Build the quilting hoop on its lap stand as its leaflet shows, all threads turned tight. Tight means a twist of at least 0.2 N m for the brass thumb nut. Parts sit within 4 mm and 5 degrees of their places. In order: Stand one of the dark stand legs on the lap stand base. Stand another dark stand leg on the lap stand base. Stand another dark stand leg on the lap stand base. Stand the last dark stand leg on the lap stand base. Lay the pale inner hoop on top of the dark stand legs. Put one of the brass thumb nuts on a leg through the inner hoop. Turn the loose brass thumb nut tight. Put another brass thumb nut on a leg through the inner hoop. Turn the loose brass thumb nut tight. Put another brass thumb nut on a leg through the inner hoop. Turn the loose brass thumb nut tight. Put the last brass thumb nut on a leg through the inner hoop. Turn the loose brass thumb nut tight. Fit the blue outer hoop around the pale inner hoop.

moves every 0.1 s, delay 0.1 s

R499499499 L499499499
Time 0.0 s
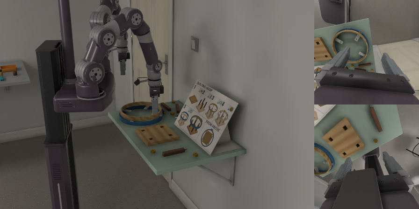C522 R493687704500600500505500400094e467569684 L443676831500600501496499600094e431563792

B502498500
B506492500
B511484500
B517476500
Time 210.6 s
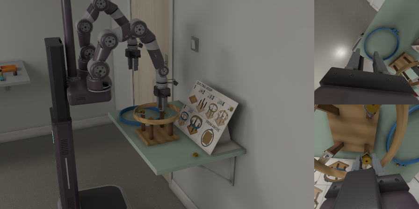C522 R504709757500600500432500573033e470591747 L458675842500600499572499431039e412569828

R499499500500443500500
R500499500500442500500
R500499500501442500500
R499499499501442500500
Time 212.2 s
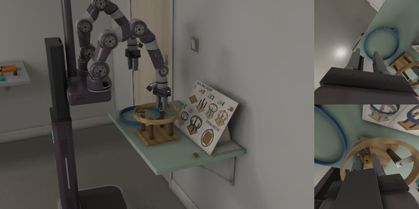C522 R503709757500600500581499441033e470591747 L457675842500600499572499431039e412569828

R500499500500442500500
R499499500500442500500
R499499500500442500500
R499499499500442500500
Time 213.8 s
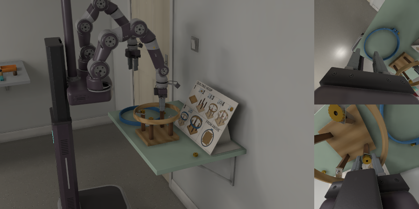C522 R504709757500600500490500600033e470591747 L457675842500600499572499431039e412569828

R499499500500524500500
R499499500500539500500
R499499500500549500500
R499499500500554500500
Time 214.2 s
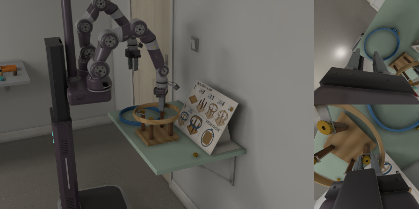C522 R504709757500600500532500595025e471591747 L457675842500600499572499431039e412569828

R499499499500555500500
R499499499500556500500
R499499500499556500500
R499499500499555500500
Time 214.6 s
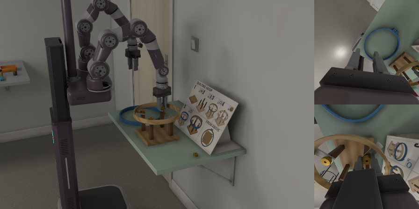C522 R504709757500600500590500544025e471591747 L457675842500600499572499431039e412569828

R499499500499555500500
R499499499500555500500
R499499499500555500500
R499499499499556500500
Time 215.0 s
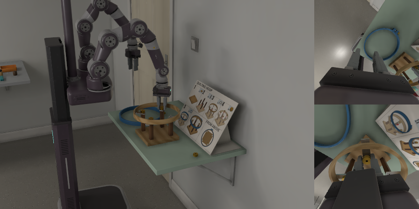C522 R504709757500600500594500467025e471591747 L457675842500600499572499431039e412569828

R499499500499556500500
R499499500499555500500
R499499499500555500500
R499499499500555500500
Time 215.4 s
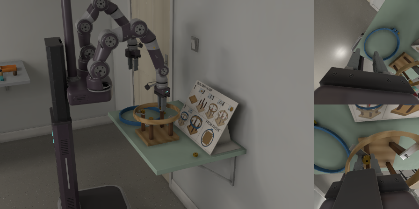C522 R504709757500600500542500409025e471591747 L457675842500600499572499431039e412569828

R499499499499555500500
R499499500499556500500
R499500500499554500500
R499499499500545500500
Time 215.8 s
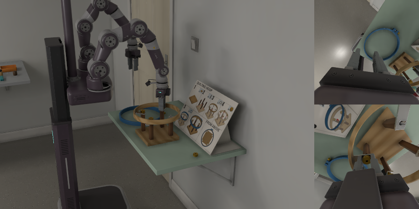C522 R504709757500600500464500407025e471591747 L457675842500600499572499431039e412569828

R499499499500534500500
R499499499499525500500
R499499499499520500500
R499499499500518500500
